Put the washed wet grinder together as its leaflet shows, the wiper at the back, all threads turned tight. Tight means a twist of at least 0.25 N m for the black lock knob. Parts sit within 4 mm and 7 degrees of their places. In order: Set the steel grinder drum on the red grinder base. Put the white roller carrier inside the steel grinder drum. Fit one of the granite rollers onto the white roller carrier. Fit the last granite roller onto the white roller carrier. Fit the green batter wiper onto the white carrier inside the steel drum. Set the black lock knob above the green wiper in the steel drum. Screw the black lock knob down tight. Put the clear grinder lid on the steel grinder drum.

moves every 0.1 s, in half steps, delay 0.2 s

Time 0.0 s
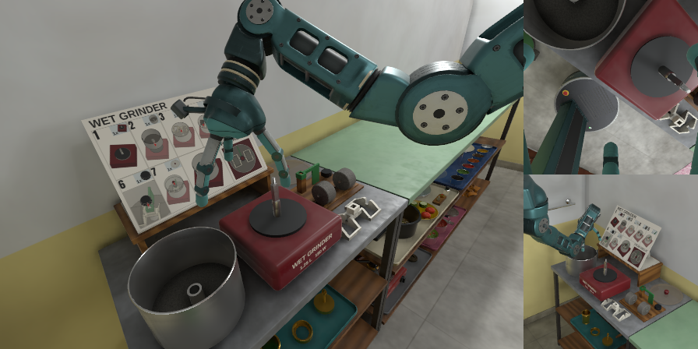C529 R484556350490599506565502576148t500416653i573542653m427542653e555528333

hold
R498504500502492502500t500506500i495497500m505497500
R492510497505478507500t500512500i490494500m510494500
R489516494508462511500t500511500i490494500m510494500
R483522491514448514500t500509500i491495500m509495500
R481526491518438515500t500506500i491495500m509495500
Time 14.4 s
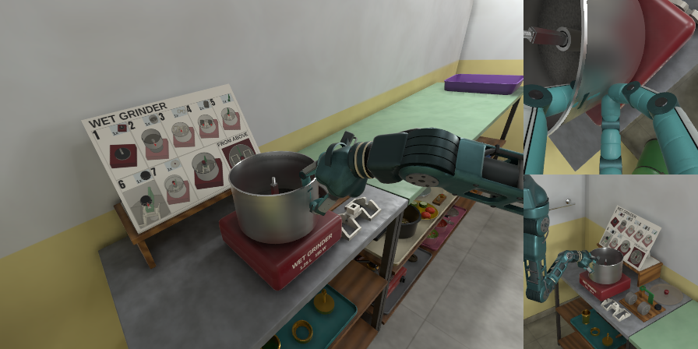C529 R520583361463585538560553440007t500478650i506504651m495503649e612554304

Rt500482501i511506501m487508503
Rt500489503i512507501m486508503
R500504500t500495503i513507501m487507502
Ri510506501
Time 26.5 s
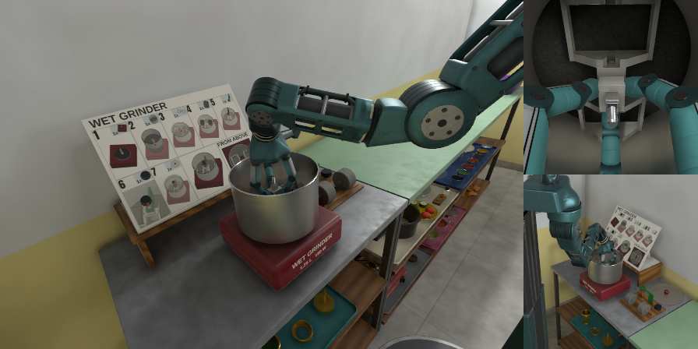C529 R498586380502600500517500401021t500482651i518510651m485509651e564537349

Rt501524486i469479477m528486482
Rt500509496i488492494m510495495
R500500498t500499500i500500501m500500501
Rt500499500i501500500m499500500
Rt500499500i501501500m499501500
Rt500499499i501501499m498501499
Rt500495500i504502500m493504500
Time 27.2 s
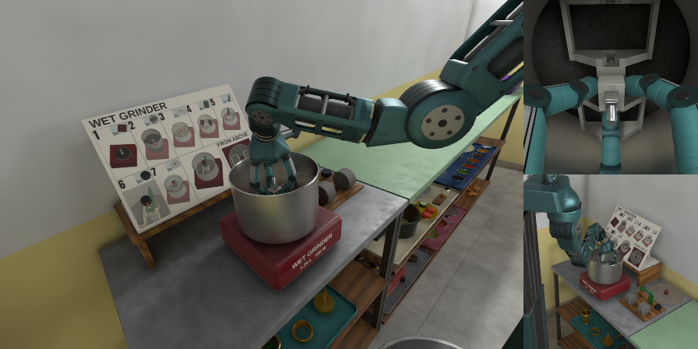C529 R498586380502600500517500401026t500478652i520511652m483510652e564537349

Rt500488500i510506499m487508500
Rt500488501i508505500m488507501
Rt500494501
Rm498501501
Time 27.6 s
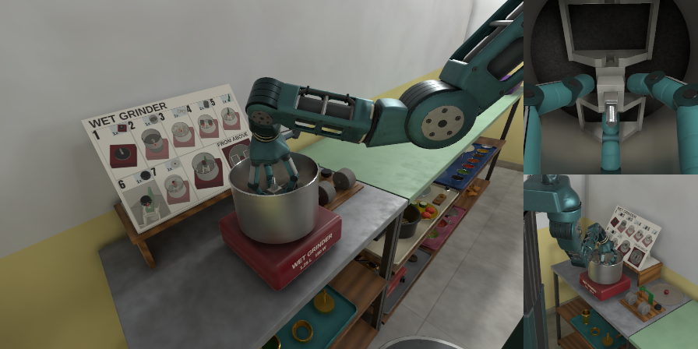C529 R498586380502600500517500401046t500468652i527516652m473516652e564537349

R500484502t500495500i506503500m495503500
R500460500t500489500i510506500m491505500
R502436502503502505500t500484500i514508500m487508500
R506424503505502509500t500483500i515509500m485509500
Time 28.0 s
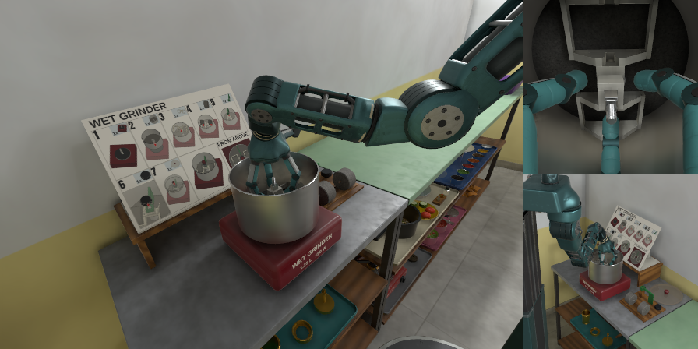C529 R498582380502600500517500401060t500462652i533519652m467519652e563536349

R513428508509504518500t500487500i512507500m488507500
R520442515512506526500t500492500
R527460523515508531500
R530468529517508535500
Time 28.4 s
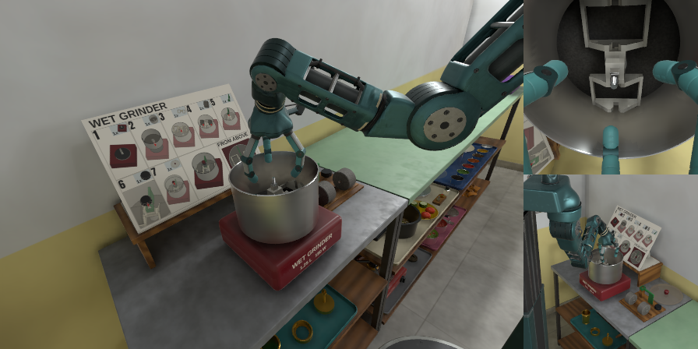C529 R500568382490599506513507401095t500444653i548528652m452528653e567539348

R535472534517508535500
R539474537517508535500
R540476541515510535500
R545476548512510536500
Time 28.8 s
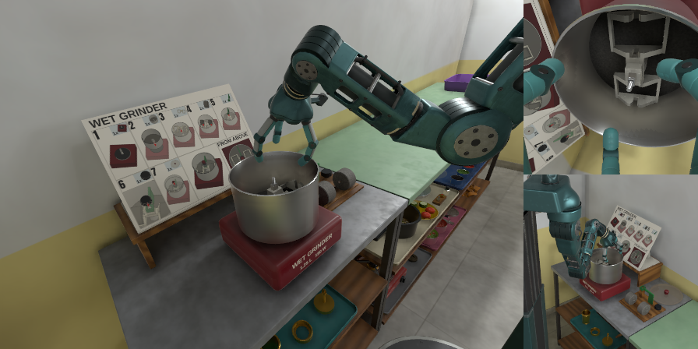C529 R506562389466592518504521402097t500443653i549528652m451528652e580547347

R551486557508512536500
R558506568500512535500
R557534572492512527500
R549562571481510519500
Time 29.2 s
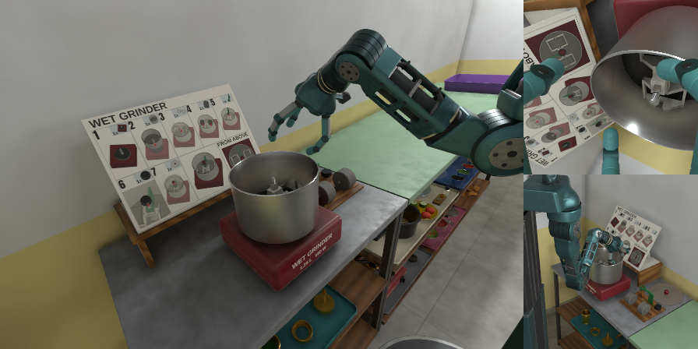C529 R515559401446580527490525404097t500443653i549528652m451528652e596552346

R542582566474506512500
R538590563468504509500
R538590563465502504500
R538588563463502504500
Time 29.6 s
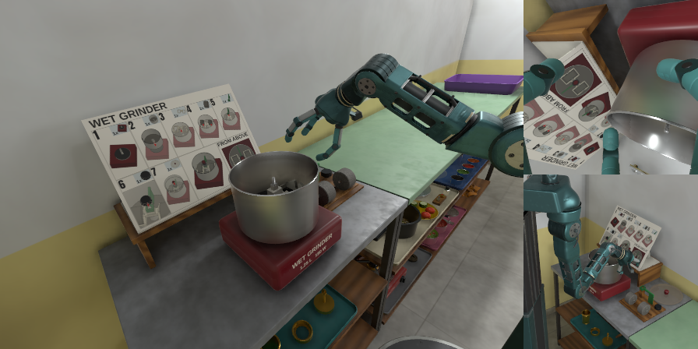C529 R525574414439578515484507402097t500443653i549528652m451528652e604553347

R537588557467500503500
R531586546471500501500
R521574532482500501500
R510558516492500499500
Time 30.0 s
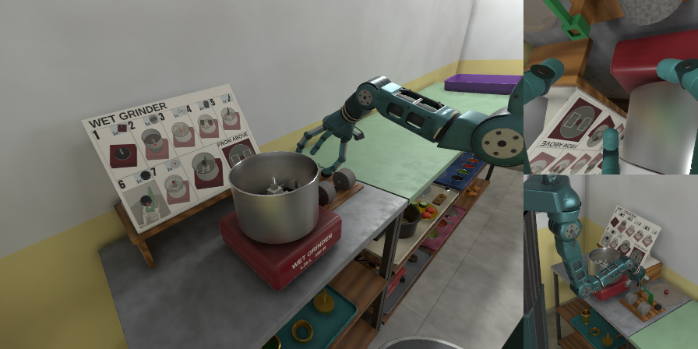C529 R532592425437578497484483403097t500443653i549528652m451528652e602552356

R504538503
hold
R500502500500500500500
hold
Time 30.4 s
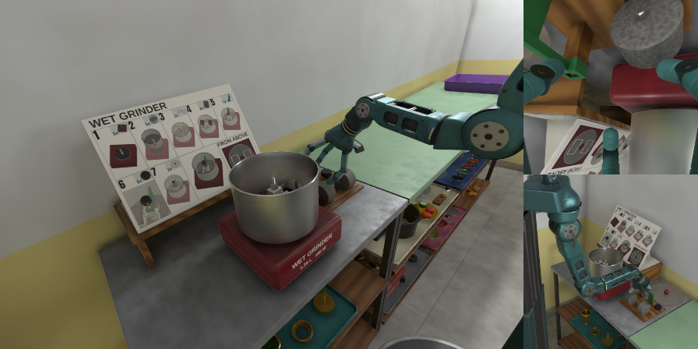C529 R533600427437578493484479404097t500443653i549528652m451528652e602551358

hold
hold
Rt500523500i510506501m517490500
R500500498t500521503i513507500m512493503
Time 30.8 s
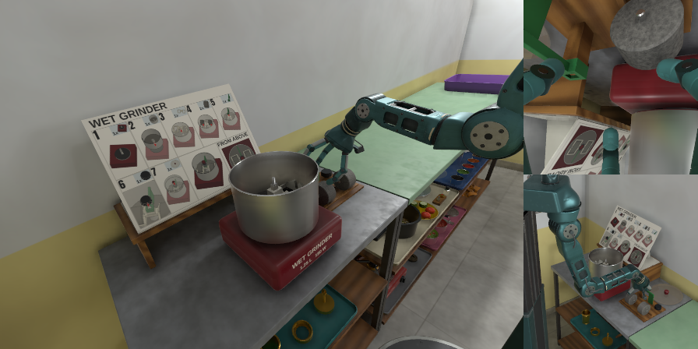C529 R533600427437577493484479404097t500443653i549528652m451528652e602551358

Rt500520502i512507499m512493502
Rt500520500i511506499m512493502
Rt500521497i509505499m514492500
Ri508504500m514492499
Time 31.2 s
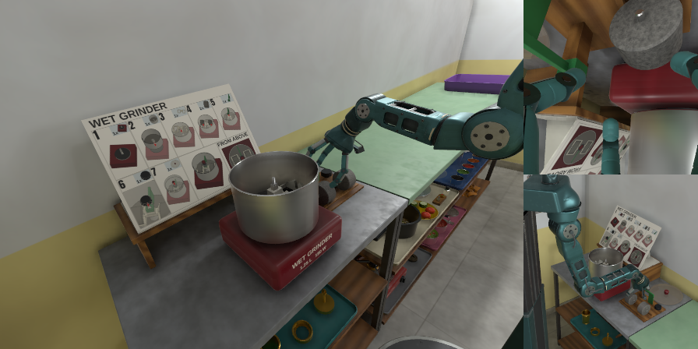C529 R533600427437578493484479404079t500469655i563536652m466520655e602551358

Ri507504499m515491498
Rt500502500i507504499m511494498
Ri508504498m507496498
Ri506504498
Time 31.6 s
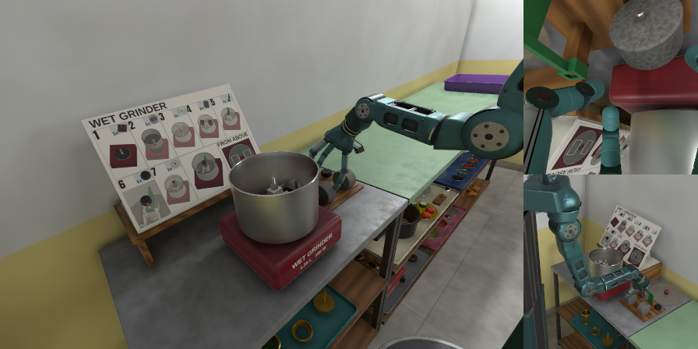C529 R533600427437578493484479404063t500484652i573542651m483510654e602551358

hold
hold
R500518502
R500536502
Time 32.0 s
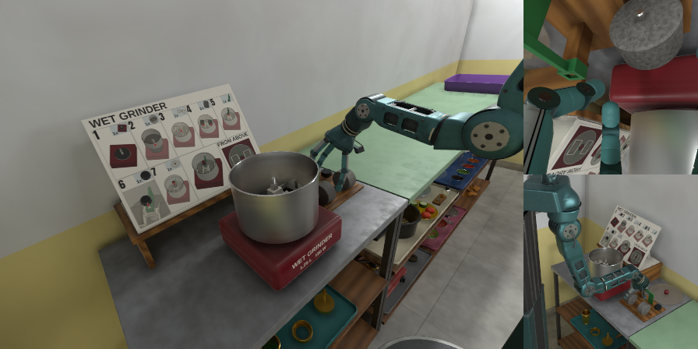C529 R533600427437578493484479404065t500484653i579545650m486508652e602551358

R500546502
R500546502
R500542500
R500532498
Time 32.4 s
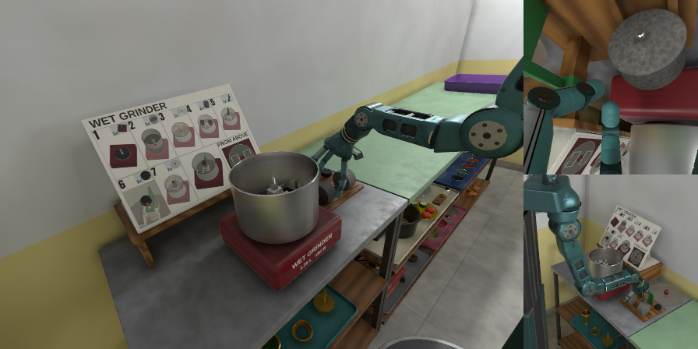C529 R533609427437578493484479404066t500484653i579545649m486508652e601551359

R500516498
hold
hold
R502500500498500500500t500503500i492495503m502499500
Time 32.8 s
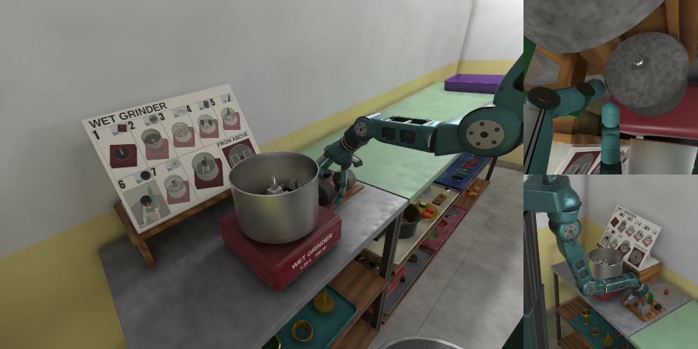C529 R533613427437577493484479404066t500484653i579545649m486508652e601550360

R504502501t500505500i490494503m504498500
Rt500505500m504498500
Rt500505500i494496501m504497500
Rt500505500i495497500m504497500
Rt500505500i499500500m504497500
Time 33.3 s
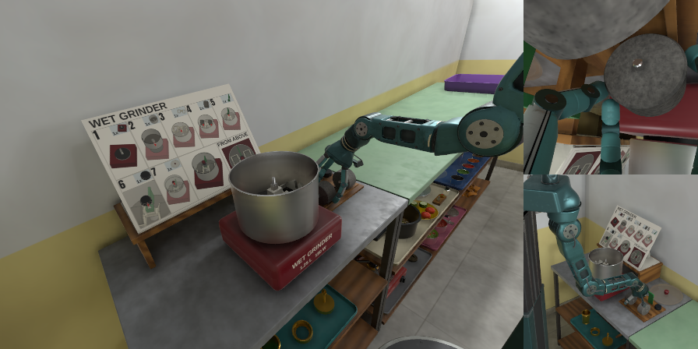C529 R533613427437577493484478404051t500490653i569540652m489506653e601550360

Rt500505500m505497500
Rt500507496i490494503m507496496
Rt500519488i468482504m522487483
Rt500525482i458476501m529484474
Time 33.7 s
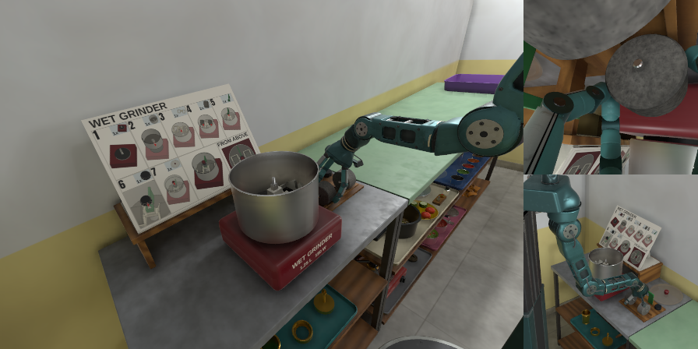C529 R533613427437578493484478404046t500493654i569540652m493504653e601550360

Rm527484476
Ri458476500m527484476
Rt500525483i458476499m528484475
Rt500525482i457475499m528484474
Rt500526482i456474499m529483474
Rt500529479i450471496m532482469
Rt500531476i445468494m535480464
Rt500532475i445468493m535480463
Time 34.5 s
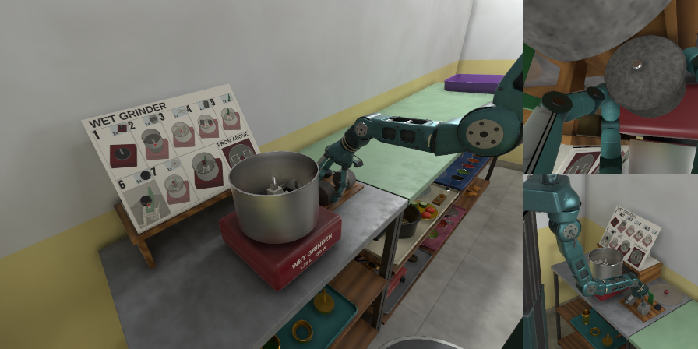C529 R533613427437577493484478404042t500494652i566538653m495503651e601550360

R500498498
R500496498
hold
hold
R500476500
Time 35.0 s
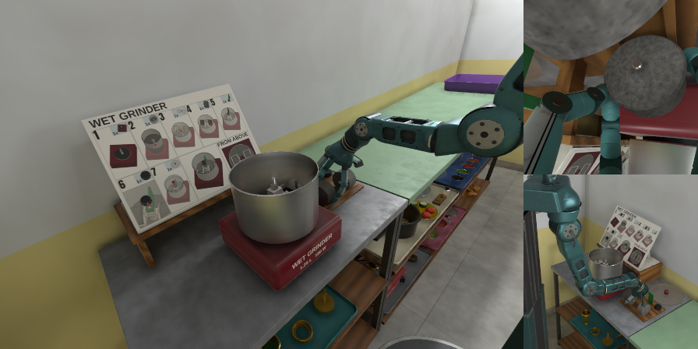C529 R533613427437578493484478404042t500494652i566538653m495503651e601551360

R500450500
R494424497498500500500
R492406489496500497500
R485392483494500497500
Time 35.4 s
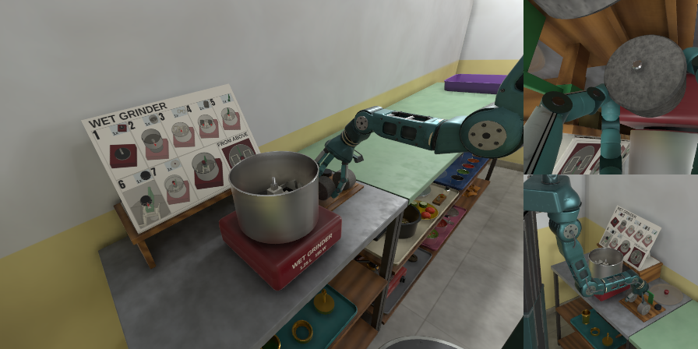C529 R533605427437578493484478404042t500494652i566538653m495503651e602551359

R480388476493498495500
R472388473491498494500
R468388470491500492500
R467388468491500492500
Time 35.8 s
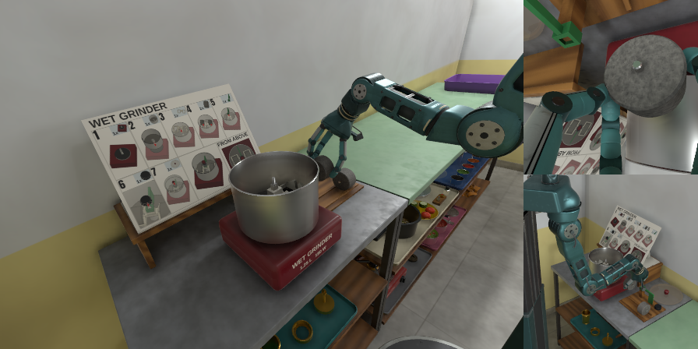C529 R529583422440579489484475405042t500494652i566538653m495503651e599550360

R465390464489498492500
R460396459489498492500
R453404454487500492500
R439426441487500490500
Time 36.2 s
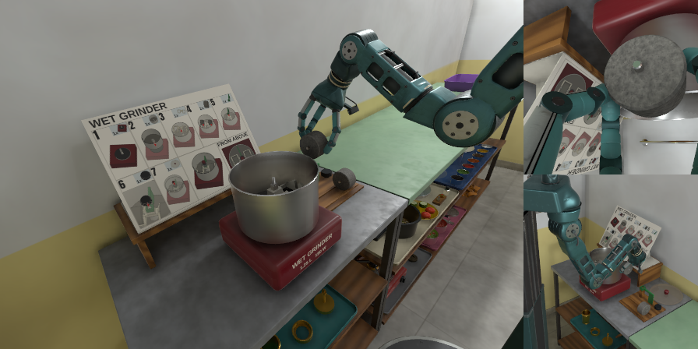C529 R522562415444582484482470406042t500494652i566538653m495503651e589545367

R427450429487500490500
R420476418487500490500
R418494418487500490500
R418512420489498492500
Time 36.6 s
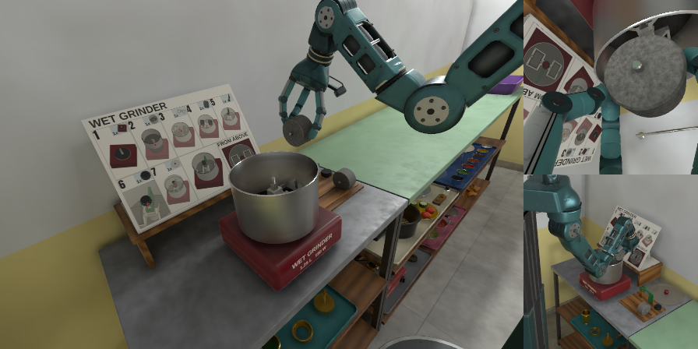C529 R508551401450584478480464409042t500494652i566538653m495503651e575538368

R419526426491498492500
R424544435491498494500
R428556444492500497500
R448568459
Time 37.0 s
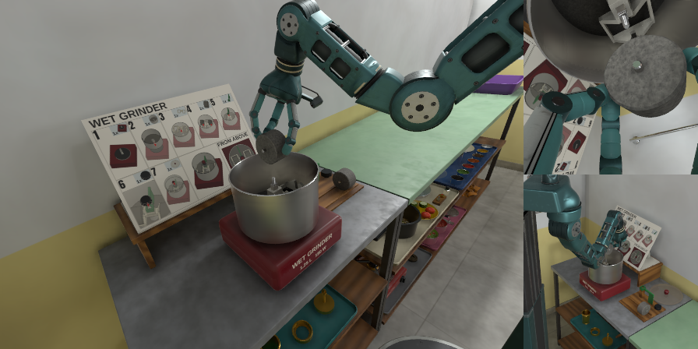C529 R491556385455585472478459411042t500494652i566538653m495503651e565534362

R469570477498500500500
R489562492
R500546500
R504524503
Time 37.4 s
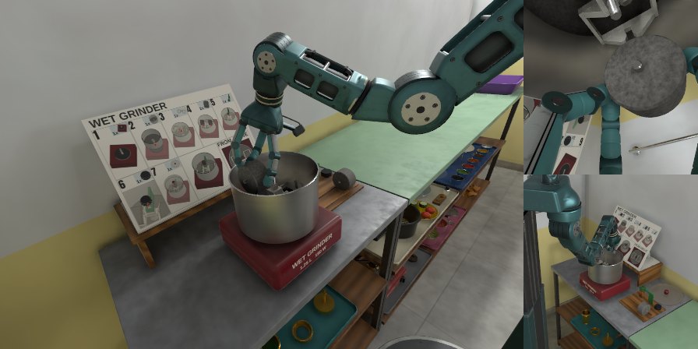C529 R483571379456585470478458412042t500494652i566538653m495503651e564535358

R504508503498500500500
R502498500
hold
R502498500
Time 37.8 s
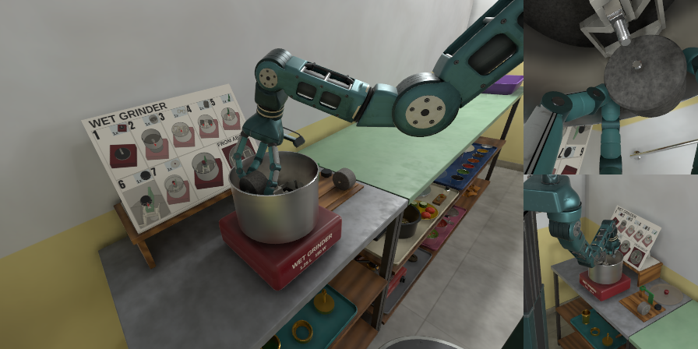C529 R484574380456584470478457412042t500494652i566538653m495503651e565535358

R504510501
R506526503498502502500
R504536503
R504542501
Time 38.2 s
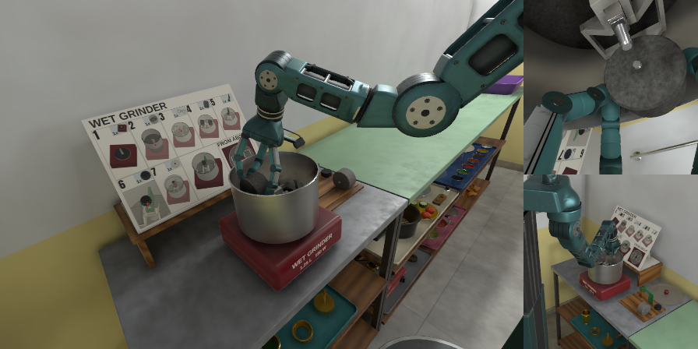C529 R484577380455584470478457413042t500494652i566538653m495503651e566536358

R502542500500502500500
R502542500
R500534500
R500524502
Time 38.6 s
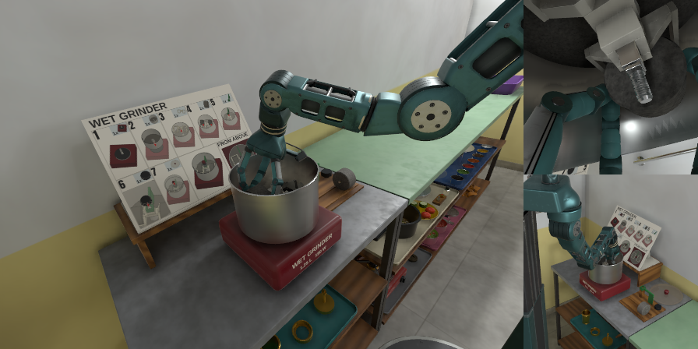C529 R484586380454584470477457413042t500494652i566538653m495503651e567537357

R500512502
R502502502
hold
hold
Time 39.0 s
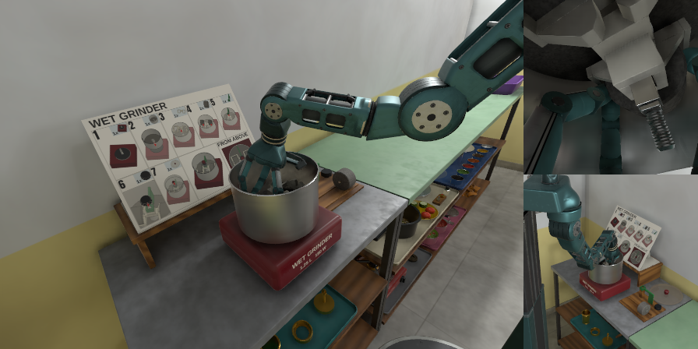C529 R484590380454584470477457413042t500494652i566538653m495503651e567537357

hold
hold
R500500500t500497498i505503500m503498496
Rt500490501i509505498m491505502
Ri510506497m491505502
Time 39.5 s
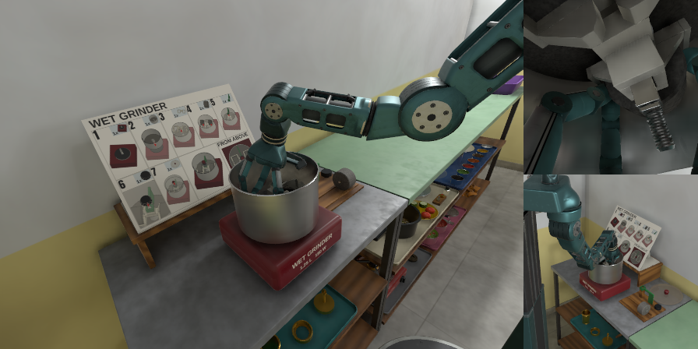C529 R484590380454584470477457413043t500493652i567539653m495503651e567537357

Ri512507495
Rt500493501i508505497
Rt500492501i503501499
Rt500490502i498499501
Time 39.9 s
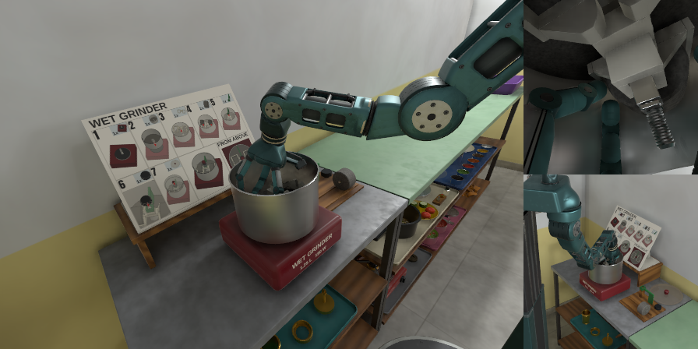C529 R484589380454584470477456413064t500486652i580546649m487508653e567537357

Rt500491504
Rt500492505
Rt500497504
Rt500506500
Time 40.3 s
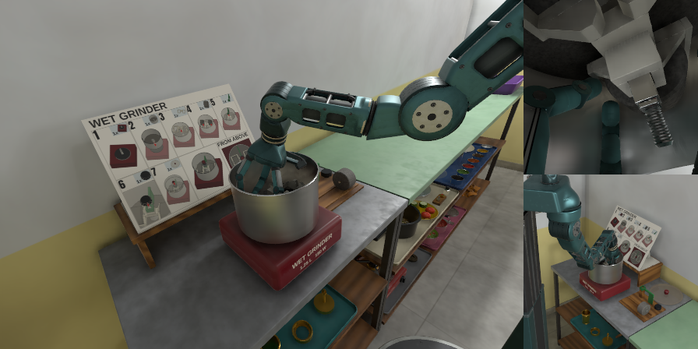C529 R484590380454584470477456413070t500477655i578545649m486508653e567537357

Rt500510497
R500494498t500496496i471483507m486508500
R500472498t500476496i456475503m479512500
R500448498t500466496i467481501m477514500
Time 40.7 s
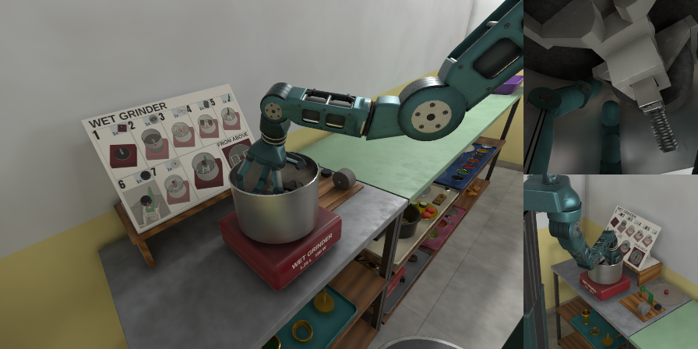C529 R484590380454584470477456413064t500482654i573542652m484509653e567537357

R499434504t500467496i477487497m479512500
R496430510504502503500t500481500i487493497m474515500
R502434511508500503500t500492502i498499498m472516498
R514438510514496502500t500499502i506504500m474515497
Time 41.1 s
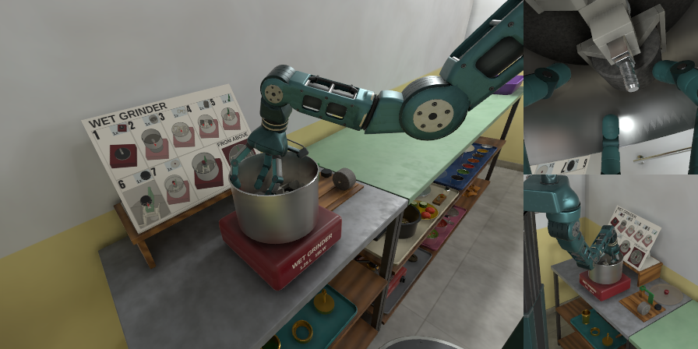C529 R485578380454584471476457413081t500443650i541524652m464521653e567537358

R534434516524494504500t500501501i507504501m478513497
R555434521534494504500i506503501m499501500
R569436526538492504500m508495502
R570442528538492504500m510494502
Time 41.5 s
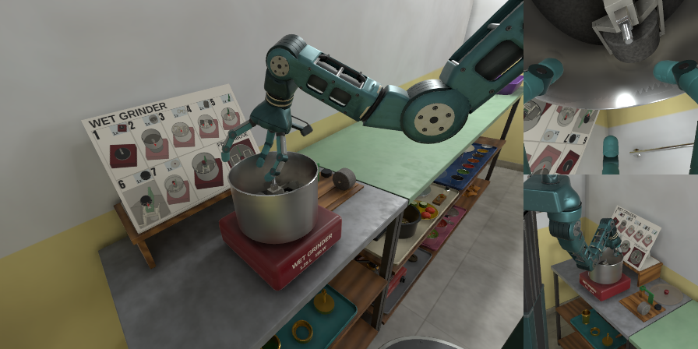C529 R491565384453586483480471406105t500442652i548528652m440535650e570540356

R568454531538492504500m507496501
R564464531538492502500
R564476533538490500500
R564488533539490498500
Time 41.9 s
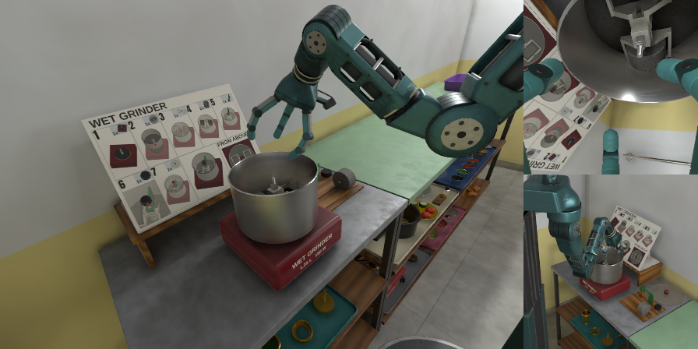C529 R505555390450587504486496401098t500442652i549528652m450529652e579545352

R565502535537490496500
R565514537537490494500
R566528541536490492500
R566540543534488487500
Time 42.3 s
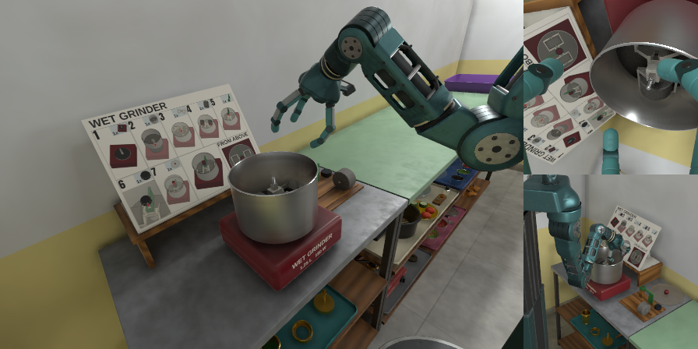C529 R518554398451584523494523403098t500442652i549528652m450529652e593551347

R564548543531488483500
R564554545530488479500
R562556545525488474500
R558556542521488469500
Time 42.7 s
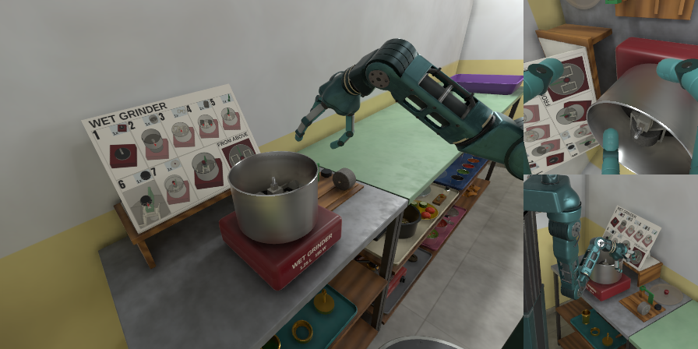C529 R532564408458583538506545411098t500442652i549528652m450529652e608554341

R552554539518490466500
R549552536514490464500
R545548534510492463500
R541546531506492463500
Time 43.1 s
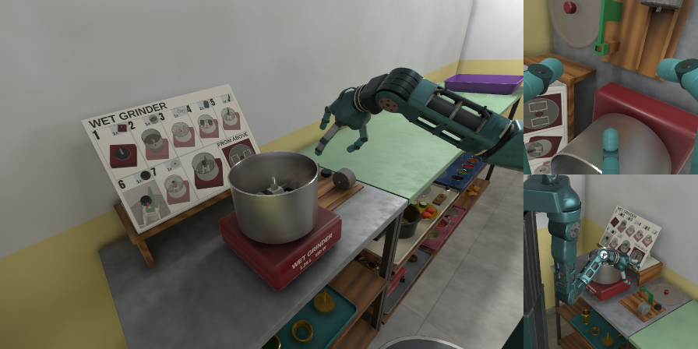C529 R544575416475585546525552418098t500442652i549528652m450529652e614554338

R540546531504494462500
R536544528502494462500
R534544526502494462500
R532544526500494462500
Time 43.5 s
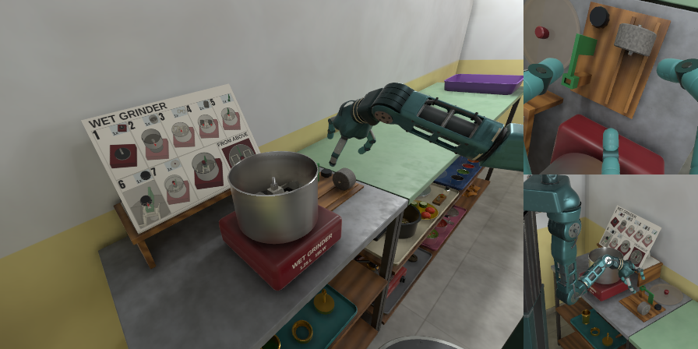C529 R552584422496587548542545422098t500442652i549528652m450529652e613554340

R532546526498494461500
R531548523498494463500
R529554521498494465500
R523556518497496469500
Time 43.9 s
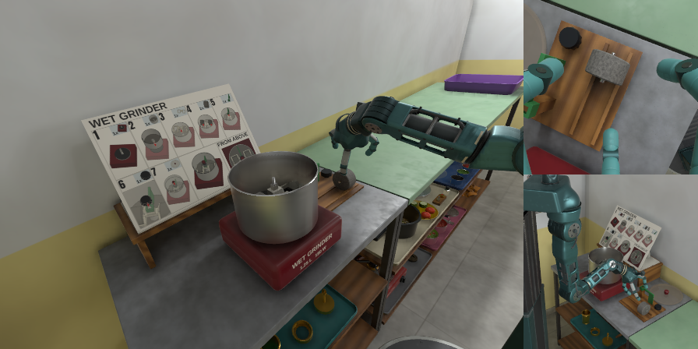C529 R560594428517586548556531424098t500442652i549528652m450529652e609554343

R516552513497498479500
R507544505
R502526500500500498500
hold
